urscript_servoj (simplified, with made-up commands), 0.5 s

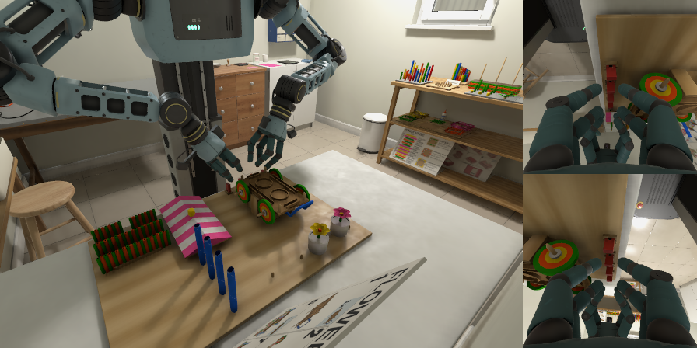R joints 40 58 -91 130 -139 42 77, 277 -58 72, 10 53 -84, -99 1 -11, 20, tips 18 -18 131, 19 18 131, -19 18 131, -19 -18 131. L joints 24 51 -72 126 -133 53 66, 280 37 72, 4 -53 -85, 100 -1 5, 21, tips 19 19 131, 19 -18 131, -19 -18 131, -19 18 131. Torso joints 797. Base. Camera 829 -360 429, -69 51 -51, 59 80 0
right: servoj([0.6994, 1.0165, -1.5916, 2.2634, -2.4191, 0.7409, 1.3436])
right: rq_move(209)
right: set_thumb([0.018, -0.018, 0.131])
right: set_index([0.019, 0.018, 0.131])
right: set_middle([-0.019, 0.018, 0.131])
right: set_ring([-0.019, -0.018, 0.131])
left: servoj([0.4218, 0.8933, -1.2552, 2.2074, -2.3166, 0.9316, 1.1586])
left: rq_move(207)
left: set_thumb([0.019, 0.019, 0.131])
left: set_index([0.019, -0.018, 0.131])
left: set_middle([-0.019, -0.018, 0.131])
left: set_ring([-0.019, 0.018, 0.131])
set_torso([0.797])
set_base([0.000, 0.000, 0.0000])

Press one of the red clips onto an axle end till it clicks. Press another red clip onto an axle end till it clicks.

right: servoj([0.6763, 0.9880, -1.6004, 2.1942, -2.4290, 0.7013, 1.3228])
right: set_thumb([0.018, -0.018, 0.132])
left: servoj([0.4068, 0.8708, -1.2685, 2.1453, -2.3250, 0.8935, 1.1286])
left: rq_move(208)
left: set_ring([-0.019, 0.019, 0.131])
set_base([0.000, 0.000, -0.0001])
